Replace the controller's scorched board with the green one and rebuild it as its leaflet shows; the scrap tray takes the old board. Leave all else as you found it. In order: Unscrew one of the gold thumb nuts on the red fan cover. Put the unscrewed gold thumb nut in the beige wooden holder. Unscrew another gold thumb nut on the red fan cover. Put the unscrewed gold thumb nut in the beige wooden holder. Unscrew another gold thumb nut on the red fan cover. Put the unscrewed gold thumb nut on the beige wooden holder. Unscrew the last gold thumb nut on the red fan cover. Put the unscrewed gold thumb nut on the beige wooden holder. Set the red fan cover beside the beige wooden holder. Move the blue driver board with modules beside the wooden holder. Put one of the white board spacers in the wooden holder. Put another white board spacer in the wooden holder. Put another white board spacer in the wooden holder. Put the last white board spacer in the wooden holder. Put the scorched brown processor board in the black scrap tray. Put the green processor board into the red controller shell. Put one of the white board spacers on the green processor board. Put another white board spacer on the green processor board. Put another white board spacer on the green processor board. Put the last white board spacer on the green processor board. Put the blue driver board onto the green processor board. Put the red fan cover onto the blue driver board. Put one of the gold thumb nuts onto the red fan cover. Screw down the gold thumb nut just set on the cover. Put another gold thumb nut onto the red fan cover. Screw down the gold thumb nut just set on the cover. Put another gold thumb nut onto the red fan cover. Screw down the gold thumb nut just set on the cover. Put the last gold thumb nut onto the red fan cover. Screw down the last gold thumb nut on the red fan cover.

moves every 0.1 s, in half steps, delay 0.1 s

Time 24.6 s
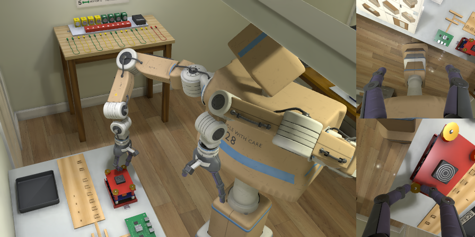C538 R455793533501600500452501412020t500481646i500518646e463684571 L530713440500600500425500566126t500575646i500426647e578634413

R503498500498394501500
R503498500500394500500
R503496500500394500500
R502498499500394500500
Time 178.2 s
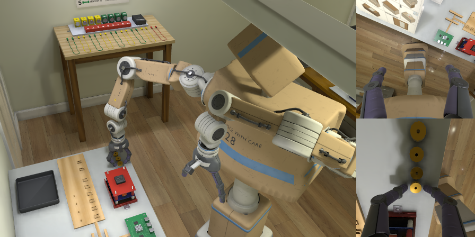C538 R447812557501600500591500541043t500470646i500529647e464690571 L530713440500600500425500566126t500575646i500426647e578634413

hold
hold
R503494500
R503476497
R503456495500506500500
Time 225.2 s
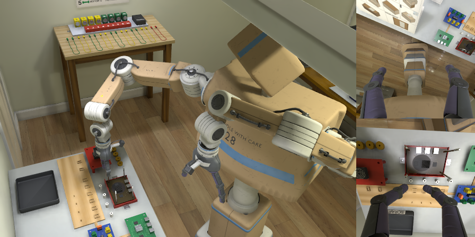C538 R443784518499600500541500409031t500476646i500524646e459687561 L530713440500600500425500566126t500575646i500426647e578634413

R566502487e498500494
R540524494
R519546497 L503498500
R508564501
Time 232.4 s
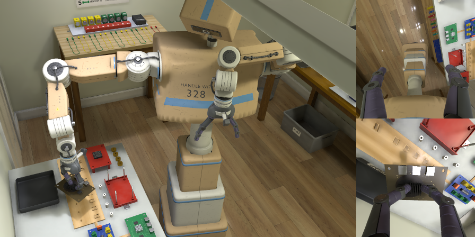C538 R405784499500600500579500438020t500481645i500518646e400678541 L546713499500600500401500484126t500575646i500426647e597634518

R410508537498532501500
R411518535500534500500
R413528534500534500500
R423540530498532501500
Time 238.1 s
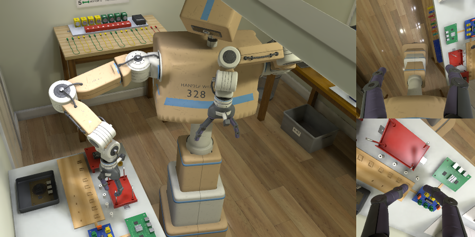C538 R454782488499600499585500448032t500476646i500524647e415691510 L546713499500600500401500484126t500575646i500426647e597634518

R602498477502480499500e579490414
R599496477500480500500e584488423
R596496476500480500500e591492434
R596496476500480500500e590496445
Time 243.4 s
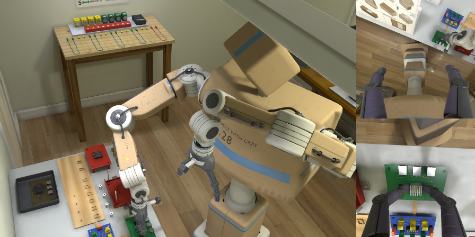C538 R478809467500600500541500409024t500480646i500520647e461704505 L527713441500600500426500567126t500575646i500426647e574634414

Rt500501500i500498500
Rt500506498i500490497
Rt500512495i500481492
Rt500516493i500476489
R503488500
R501474502t500516494i500477490e493478495
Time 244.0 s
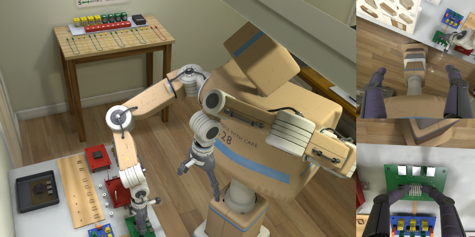C538 R478809468500600500541500409020t500481645i500518646e460704505 L527713441500600500426500567126t500575646i500426647e574634414

R498460510e486468505
R491450524e479470524
R483440539e472464544
R475430551e470454553
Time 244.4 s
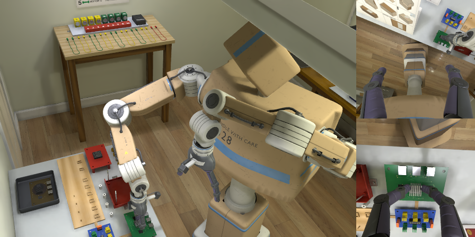C538 R477800471500600500541500409020t500481645i500518646e456696511 L527713441500600500426500567126t500575646i500426647e574634414

R472432556
R471442560
R466456567
R461478577
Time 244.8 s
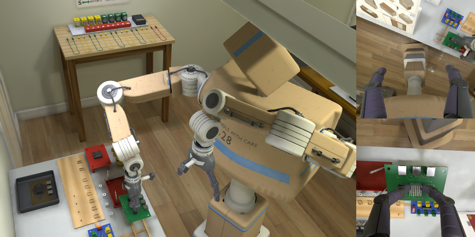C538 R470787484500600499541499409020t500481645i500518646e450687527 L527713441500600500426500567126t500575646i500426647e574634414

R458492582501500502500
R456498586
R458498585
R459496584
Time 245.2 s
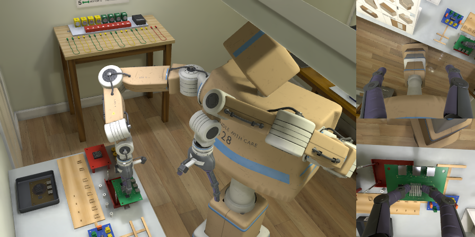C538 R460785502500600500541500409020t500481645i500518646e451685548 L527713441500600500426500567126t500575646i500426647e574634414

R466498567
R475504551
R488506529
R496500511
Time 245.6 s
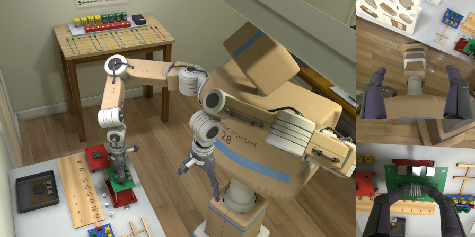C538 R453786515500600500541500409020t500481645i500518646e454684559 L527713441500600500426500567126t500575646i500426647e574634414

hold
hold
hold
R503500500
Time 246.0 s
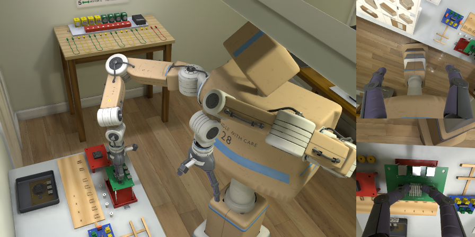C538 R452787516500600500541500409020t500481645i500518646e454684559 L527713441500600500426500567126t500575646i500426647e574634414

R504504499
R504504499e496498490
R504504499
R504506499
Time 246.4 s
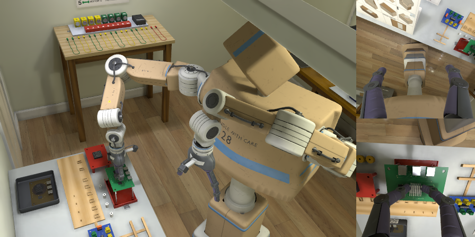C538 R452788516500600500541500409020t500481645i500518646e454684558 L527713441500600500426500567126t500575646i500426647e574634414

R504508502
R503506500
R503504500
R503506500
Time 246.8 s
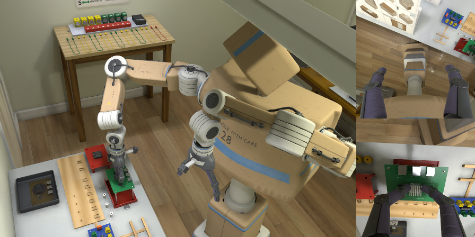C538 R452790516500600500541500409020t500481645i500518646e454685557 L527713441500600500426500567126t500575646i500426647e574634414

R503506500
R503506500
R503506500
R503506500
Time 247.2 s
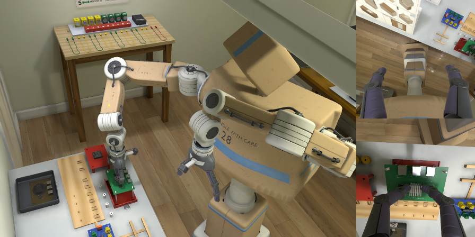C538 R452793516500600500541500409020t500481645i500518646e454686556 L527713441500600500426500567126t500575646i500426647e574634414

R503504500
R503502500
hold
hold
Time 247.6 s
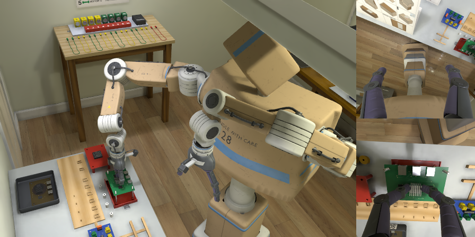C538 R452794516500600500541500409020t500481645i500518646e453687556 L527713441500600500426500567126t500575646i500426647e574634414

hold
R503512500
R503530500
R503536500
R503534500
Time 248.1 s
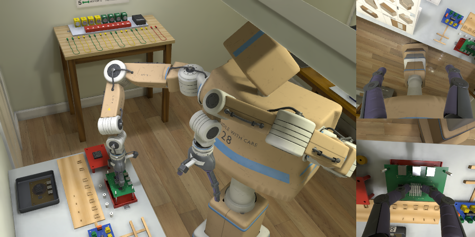C538 R452799516500600500541500409020t500481645i500518646e453690553 L527713441500600500426500567126t500575646i500426647e574634414

R504532502500500500500
R506532500
R503524500
R503514500
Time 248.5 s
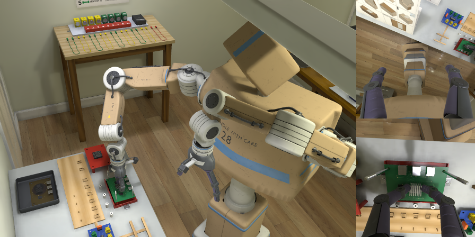C538 R453807516500600500541500409020t500481645i500518646e453694550 L527713441500600500426500567126t500575646i500426647e574634414

R503504500
hold
hold
R503498500t500508497i500488496
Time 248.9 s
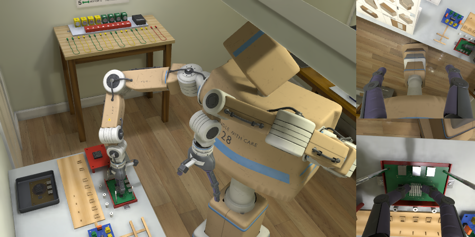C538 R453808516500600500541500409020t500481645i500518646e453695550 L527713441500600500426500567126t500575646i500426647e574634414

Rt500499500i500499500
Rt500498500i500502500
Rt500496500i500504500
hold
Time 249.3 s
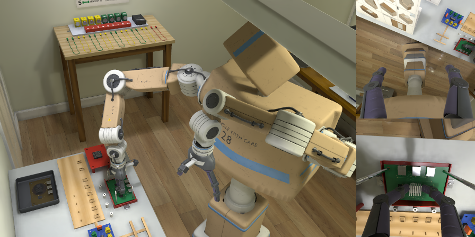C538 R453808516500600500541500409024t500479646i500520646e453695550 L527713441500600500426500567126t500575646i500426647e574634414

hold
Ri500502500
Rt500499500
R503486500
R503466500
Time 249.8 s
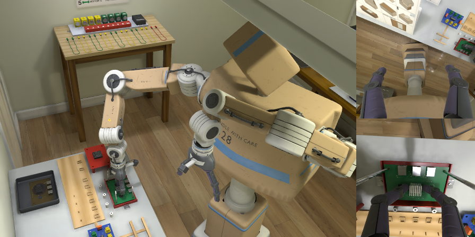C538 R453808516500600500541500409030t500476646i500523646e453694550 L527713441500600500426500567126t500575646i500426647e574634414

R503448500
R503436500e497462518
R501428502e500462521
R498422501
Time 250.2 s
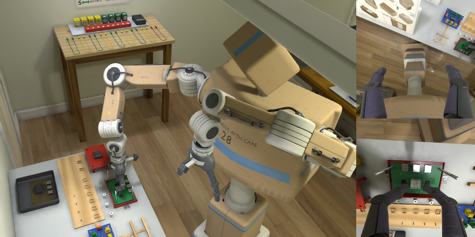C538 R453797516500600500541500409031t500476646i500523646e453687556 L527713441500600500426500567126t500575646i500426647e574634414

R487434503
R470456505
R448478511
R427490514
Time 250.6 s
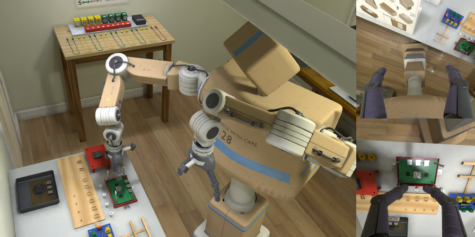C538 R447785517500600500541500409031t500476646i500523646e454683560 L527713441500600500426500567126t500575646i500426647e574634414

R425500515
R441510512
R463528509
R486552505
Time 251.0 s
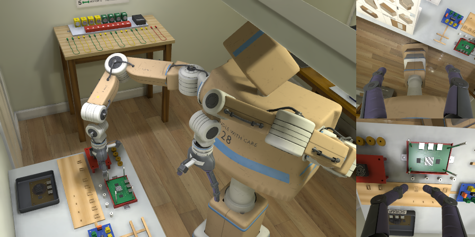C538 R432787520501600500541500409031t500476646i500523646e453684556 L527713441500600500426500567126t500575646i500426647e574634414

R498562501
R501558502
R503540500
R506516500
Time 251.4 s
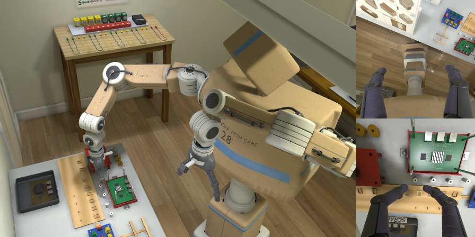C538 R431800520501600501541500409031t500476646i500523646e453691551 L527713441500600500426500567126t500575646i500426647e574634414

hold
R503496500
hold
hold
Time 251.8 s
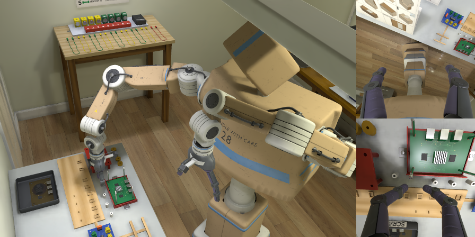C538 R431802520500600500541500409031t500476646i500523646e453691551 L527713441500600500426500567126t500575646i500426647e574634414

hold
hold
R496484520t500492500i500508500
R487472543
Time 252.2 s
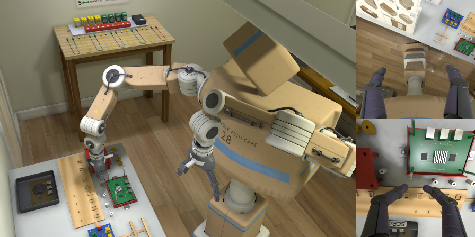C538 R431802521500600500541500409031t500476646i500524646e453690552 L527713441500600500426500567126t500575646i500426647e574634414

R480464565499502498500
R477462579
R476466588500500500500
R480474592
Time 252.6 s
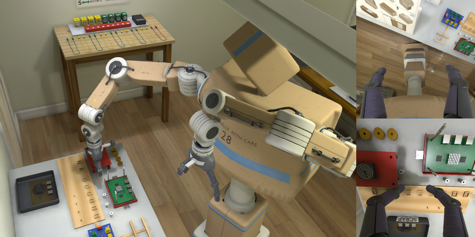C538 R425795536501600500541499409046t500468646i500531646e456686563 L527713442500600500426500567126t500575646i500426647e574634414

R483480595
R487486594
R491490580
R492492560
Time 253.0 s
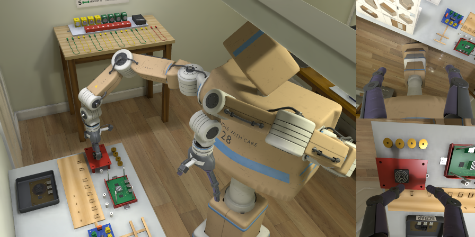C538 R421792556500600500541499409047t500468646i500531646e460684572 L527713441500600500426500567126t500575646i500426647e574634414

R498494534
hold
hold
R503496500
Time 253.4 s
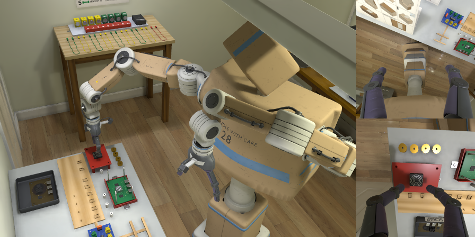C538 R420791562501600500541500409047t500468646i500531646e461684573 L527713441500600500426500567126t500575646i500426647e574634414

hold
R504500499
R504516499
R504532499
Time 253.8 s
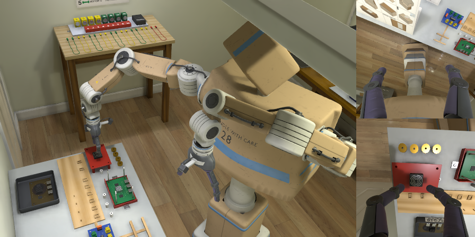C538 R420793562500600500541500409047t500468646i500531646e460685571 L527713441500600500426500567126t500575646i500426647e574634414

R504536499
R504534499
R504528499
R503520500
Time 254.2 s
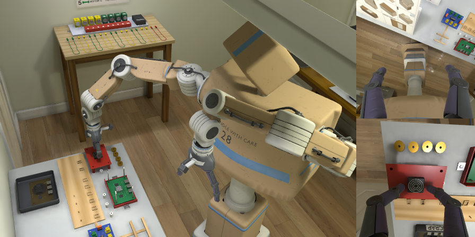C538 R421801562501600500541500409047t500468646i500531646e458689567 L527713441500600500426500567126t500575646i500426647e574634414

R504508502
hold
hold
hold
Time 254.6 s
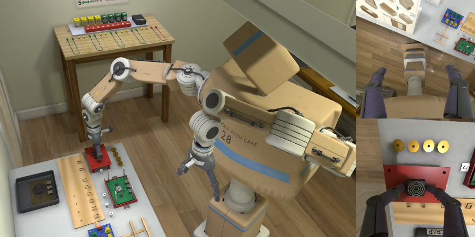C538 R421803562500600500541500409047t500468646i500531646e458690566 L527713441500600500426500567126t500575646i500426647e574634414

R502496499501500502500
hold
R504496499t500504500i500495500
hold
Rt500504500
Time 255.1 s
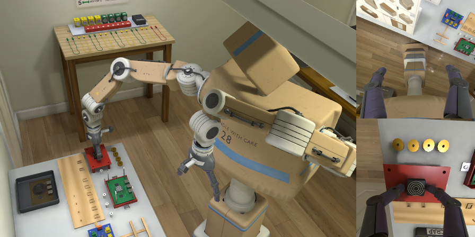C538 R421803562500600500541500409043t500470646i500530646e458690566 L527713441500600500426500567126t500575646i500426647e574634414

Rt500504500i500495500
Rt500504500i500495500
Rt500500501i500499500
Rt500506498i500490497
Rt500512496i500481494
Rt500517494i500476491
hold
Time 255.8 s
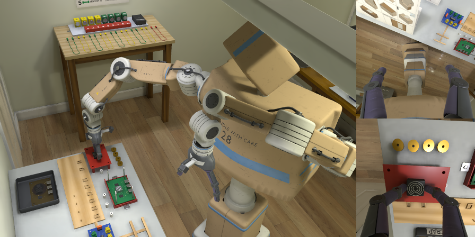C538 R420803562500600500541500409034t500474645i500525646e458690566 L527713441500600500426500567126t500575646i500426647e574634414

R503492503t500516495i500476492
R501486504
R498486507
R496492511
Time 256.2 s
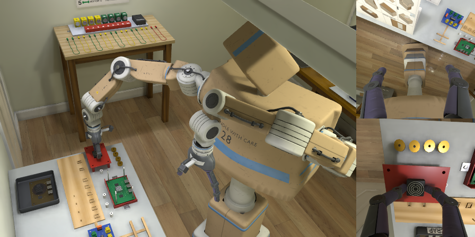C538 R420802562500600500541500409034t500474645i500525646e459690567 L527713441500600500426500567126t500575646i500426647e574634414

R499498511
R501502507
R501502504
R504500502
